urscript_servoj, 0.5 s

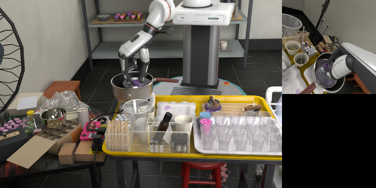R joints 5 45 100 114 -32 -57, 703 -138 158, 1 1 -100, 60 -80 0, 9, tips 21 46 177, 22 87 178, 10 64 89, -15 61 79, -31 59 72. Torso joints 418. Base. Camera 1780 273 661, -84 -31 -44, -32 95 -5
servoj([0.0853, 0.7899, 1.7435, 1.9837, -0.5521, -1.0000])
rq_move(239)
set_thumb([0.021, 0.046, 0.177])
set_index([0.022, 0.087, 0.178])
set_middle([0.010, 0.064, 0.089])
set_ring([-0.015, 0.061, 0.079])
set_little([-0.031, 0.059, 0.072])
set_torso([0.418])
set_base([0.000, 0.000, 0.0000])

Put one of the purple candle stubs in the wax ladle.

servoj([0.0820, 0.8710, 1.7125, 1.8893, -0.5487, -0.8943])
rq_move(255)
set_thumb([0.022, 0.057, 0.174])
set_index([0.023, 0.078, 0.175])
set_middle([0.009, 0.064, 0.089])
set_little([-0.030, 0.059, 0.073])
set_base([0.000, 0.000, -0.0001])
